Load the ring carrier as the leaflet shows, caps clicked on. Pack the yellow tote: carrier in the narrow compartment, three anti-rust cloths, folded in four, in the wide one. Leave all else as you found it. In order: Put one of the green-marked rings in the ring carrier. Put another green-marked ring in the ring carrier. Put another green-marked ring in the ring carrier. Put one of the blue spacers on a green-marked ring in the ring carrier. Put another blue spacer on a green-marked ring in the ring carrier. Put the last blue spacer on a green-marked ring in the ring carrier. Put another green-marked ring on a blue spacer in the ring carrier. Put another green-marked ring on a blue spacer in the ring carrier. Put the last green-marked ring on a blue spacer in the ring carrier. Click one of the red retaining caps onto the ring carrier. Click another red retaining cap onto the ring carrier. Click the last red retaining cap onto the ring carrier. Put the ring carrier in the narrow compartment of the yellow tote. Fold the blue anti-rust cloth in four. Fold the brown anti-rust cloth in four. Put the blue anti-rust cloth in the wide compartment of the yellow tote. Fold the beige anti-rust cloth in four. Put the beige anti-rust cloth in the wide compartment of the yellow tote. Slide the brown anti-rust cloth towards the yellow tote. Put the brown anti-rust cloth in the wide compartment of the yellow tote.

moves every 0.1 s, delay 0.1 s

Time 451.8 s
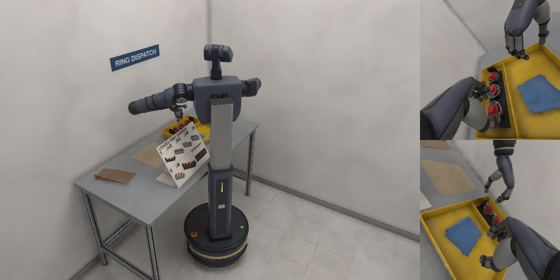C531 R488773784504600500402503519045t515517625i521577626m504577626r487577622l472579609e587702785 L440773777502600504477504403045t515483624i521423625m504423626r487423622l472420609e378710694

R500495504501517501500 L497495503500495500500
R500494505501517501500 L497494502499495500500
R500494505500517500500 L497494503499496500500
R500495504500517500500e496506499 L497494503499496501500
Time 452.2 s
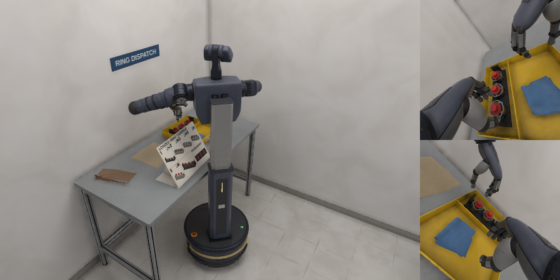C531 R488771786502600500410502543045t515517625i521577626m504577626r487577622l472579609e588706783 L439771778502600503485503401045t515483624i521423625m504423626r487423622l472420609e378710695

R499495505500518500500e494506500 L497495503499495501500
R500495505500518500500e494506500 L498495503500495500500
R500494504501517501500 L498495502500495500500
R500494504501517501500 L498494502499495500500
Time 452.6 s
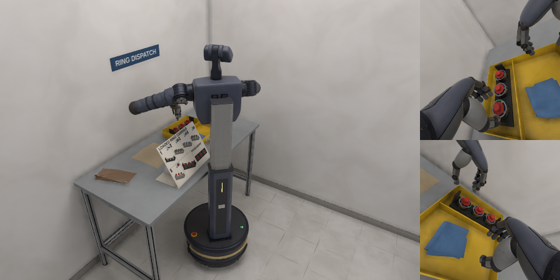C531 R488769788502600499425502566045t515517625i521577626m504577626r487577622l472579609e586709783 L437769779501600503492503400045t515483624i521423625m504423626r487423622l472420609e378710696

R500495504500517500500 L498494503499495500500
R500495504500517500500 L497494503499496500500
R499495505500517500500 L497495503499496500500
R499495505500517500500 L497495503499495501500
